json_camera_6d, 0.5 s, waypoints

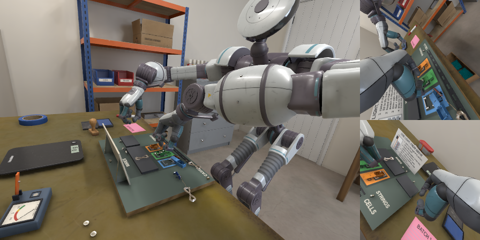R -228 13 815, -9 95 31, -54 21 -81, 3, tips 24 41 133, 27 75 136, 9 54 93. L -71 106 667, -38 92 11, 56 33 -76, 5, tips 24 -39 134, 26 -76 136, 9 -54 93. Base. Camera 357, 9 -95 -31
{"right": {"position": [-0.228, 0.013, 0.815], "rotation": [0.838, 0.241, -0.490, -0.539, 0.214, -0.815], "gripper": 0.003, "thumb": [0.024, 0.041, 0.133], "index": [0.027, 0.075, 0.136], "middle": [0.009, 0.054, 0.093]}, "left": {"position": [-0.071, 0.106, 0.667], "rotation": [0.736, 0.222, 0.640, 0.562, 0.326, -0.760], "gripper": 0.005, "thumb": [0.024, -0.039, 0.134], "index": [0.026, -0.076, 0.136], "middle": [0.009, -0.054, 0.093]}, "base": [0.000, 0.000, 0.000]}

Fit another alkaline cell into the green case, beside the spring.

{"right": {"position": [-0.228, 0.014, 0.816], "rotation": [0.838, 0.240, -0.491, -0.539, 0.214, -0.815], "gripper": 0.003, "thumb": [0.024, 0.042, 0.133], "index": [0.027, 0.075, 0.136], "middle": [0.008, 0.054, 0.093]}, "left": {"position": [-0.073, 0.102, 0.665], "rotation": [0.782, 0.091, 0.616, 0.564, 0.316, -0.763], "gripper": 0.006, "thumb": [0.024, -0.039, 0.134], "index": [0.026, -0.076, 0.136], "middle": [0.009, -0.054, 0.092]}, "base": [0.000, 0.000, 0.000]}
